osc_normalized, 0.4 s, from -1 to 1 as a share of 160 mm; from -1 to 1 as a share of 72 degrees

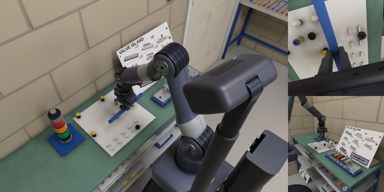R 475 28 916, 1 0 -100, -100 -8 -1, 17. Base. Camera -132 506 1904, 46 -46 -76, -71 -71 0

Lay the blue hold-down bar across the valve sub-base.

[-0.067, -0.719, 0.035, -0.004, 0.000, -0.013, 0.99, 0.000, 0.000, 0.000]
